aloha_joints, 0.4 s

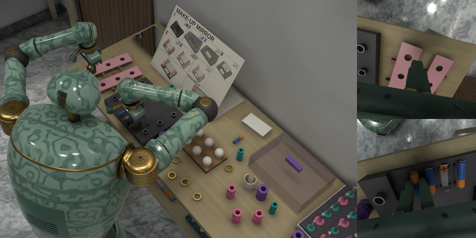R joints 108 24 -90 124 124 -110 -16, 417 -54 34, 3 -1 -100, 47 88 1, 13. L joints 103 41 -70 103 141 -137 -95, 545 200 107, 0 0 -100, 48 88 0, 0. Torso joints 149. Base. Camera -487 -637 1438, 56 24 -79, 40 -92 0
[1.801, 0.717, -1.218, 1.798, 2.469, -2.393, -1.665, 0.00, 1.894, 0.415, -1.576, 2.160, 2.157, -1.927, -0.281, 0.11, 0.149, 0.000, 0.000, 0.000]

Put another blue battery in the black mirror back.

[1.801, 0.716, -1.217, 1.796, 2.469, -2.394, -1.667, 0.00, 1.871, 0.415, -1.584, 2.157, 2.132, -1.922, -0.285, 0.00, 0.149, 0.000, 0.000, 0.000]
